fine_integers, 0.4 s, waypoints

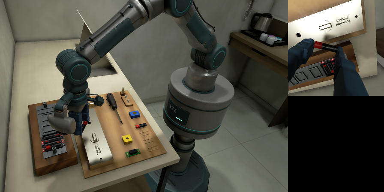R 694 -13 118, 3 -1 -100, 75 66 2, 49. Base. Camera 881 483 658, -56 -58 -59, -77 63 11
69352,-1287,11755,12768,28382,94,4873,0,0,0

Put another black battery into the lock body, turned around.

76052,-5493,10962,19902,23408,567,3899,2,8,1
